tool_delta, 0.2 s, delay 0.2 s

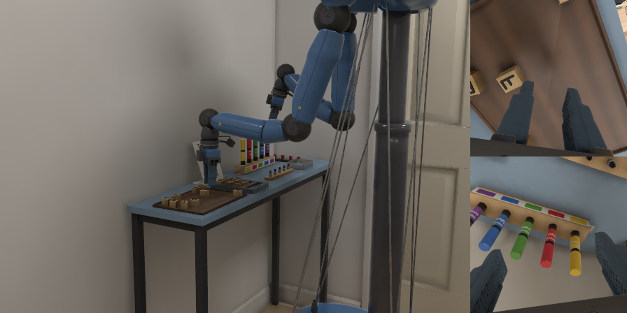R 155 307 2428, -24 95 21, -11 18 -98, 94. L -90 462 1982, 0 100 0, 37 0 -93, 33. Base. Camera 531, 0 18 98, 100 0 0

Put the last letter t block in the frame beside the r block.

R500500500 L405560503499499540500 B500500500
